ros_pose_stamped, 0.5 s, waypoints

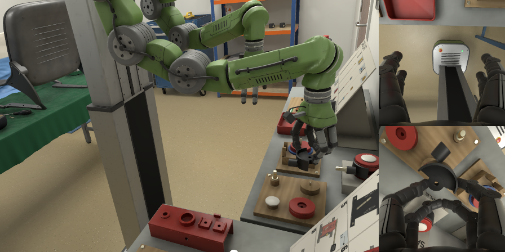R 573 -132 103, 1 0 -100, -71 70 -1, 40, tips 18 -27 146, 18 29 146, -18 5 139, -18 -5 139. L 360 118 168, 0 0 -100, 0 -100 0, 126, tips 18 74 147, 18 -74 147, -18 -74 147, -18 74 147. Base. Camera 601 -855 536, -42 80 -43, 90 42 -11
right_pose: {position: {x: 0.5732, y: -0.1321, z: 0.1030}, orientation: {x: -0.387, y: 0.922, z: -0.003, w: 0.006}}
right_gripper: {position: 0.0397}
right_thumb: {thumb_x: 0.0182, thumb_y: -0.0268, thumb_z: 0.1460}
right_index: {index_x: 0.0184, index_y: 0.0289, index_z: 0.1463}
right_middle: {middle_x: -0.0184, middle_y: 0.0046, middle_z: 0.1390}
right_ring: {ring_x: -0.0184, ring_y: -0.0049, ring_z: 0.1390}
left_pose: {position: {x: 0.3602, y: 0.1180, z: 0.1678}, orientation: {x: 1.000, y: 0.000, z: 0.000, w: 0.000}}
left_gripper: {position: 0.1261}
left_thumb: {thumb_x: 0.0184, thumb_y: 0.0740, thumb_z: 0.1466}
left_index: {index_x: 0.0184, index_y: -0.0741, index_z: 0.1465}
left_middle: {middle_x: -0.0184, middle_y: -0.0741, middle_z: 0.1465}
left_ring: {ring_x: -0.0184, ring_y: 0.0741, ring_z: 0.1465}
base: {forward: 0.0000, left: 0.0000, turn_left: 0.000}

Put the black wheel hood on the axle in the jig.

right_pose: {position: {x: 0.5463, y: -0.0306, z: 0.1159}, orientation: {x: -0.387, y: 0.922, z: -0.001, w: 0.002}}
right_gripper: {position: 0.0247}
right_thumb: {thumb_x: 0.0183, thumb_y: 0.0131, thumb_z: 0.1259}
right_index: {index_x: 0.0184, index_y: -0.0264, index_z: 0.1134}
right_middle: {middle_x: -0.0184, middle_y: -0.0230, middle_z: 0.1199}
right_ring: {ring_x: -0.0184, ring_y: 0.0227, ring_z: 0.1200}
left_pose: {position: {x: 0.3607, y: 0.1187, z: 0.1676}, orientation: {x: 1.000, y: 0.000, z: -0.001, w: 0.000}}
